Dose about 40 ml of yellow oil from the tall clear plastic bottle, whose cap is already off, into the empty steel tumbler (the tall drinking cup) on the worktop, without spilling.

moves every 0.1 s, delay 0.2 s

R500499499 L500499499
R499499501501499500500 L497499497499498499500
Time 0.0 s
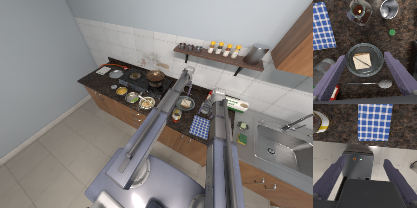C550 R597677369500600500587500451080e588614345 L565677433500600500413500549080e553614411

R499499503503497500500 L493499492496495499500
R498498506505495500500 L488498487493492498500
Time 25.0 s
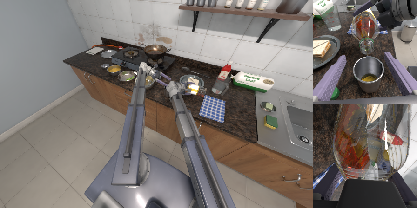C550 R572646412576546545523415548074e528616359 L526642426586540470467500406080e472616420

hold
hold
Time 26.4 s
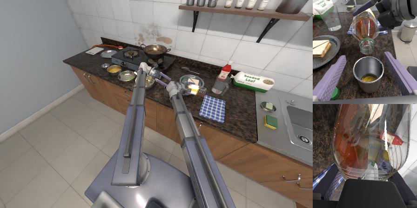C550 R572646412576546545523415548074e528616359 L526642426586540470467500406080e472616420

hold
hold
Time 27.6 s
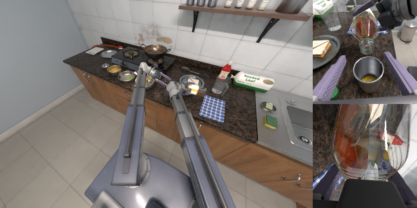C550 R572646412576546545523415548074e528616359 L526642426586540470467500406080e472616420

hold
hold
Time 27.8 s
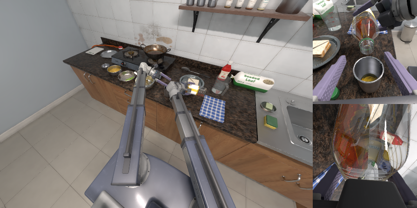C550 R572646412576546545523415548074e527616359 L526642426586540470467500406080e472616420

hold
hold
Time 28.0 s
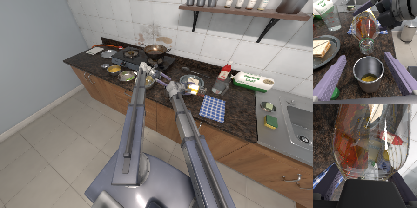C550 R572646412576546545523415548074e528616359 L526642426586540470467500406080e472616420

hold
hold
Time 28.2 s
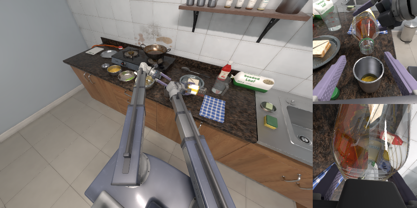C550 R572646412576546545523415548074e528616359 L526642426586540470467500406080e472616420

hold
hold
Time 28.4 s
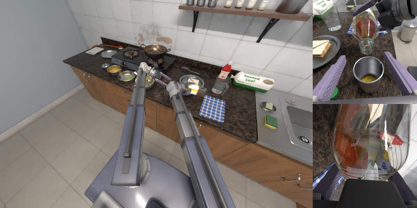C550 R572646412576546545523415548074e528616359 L526642426586540470467500406080e472616420

hold
hold
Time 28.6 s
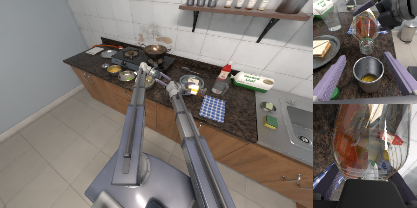C550 R572646412576546545523415548074e528616359 L526642426586540470467500406080e472616420

hold
hold
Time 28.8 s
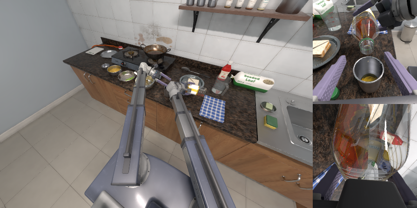C550 R572646412576546545523415548074e528616359 L526642426586540470467500406080e472616420

hold
hold
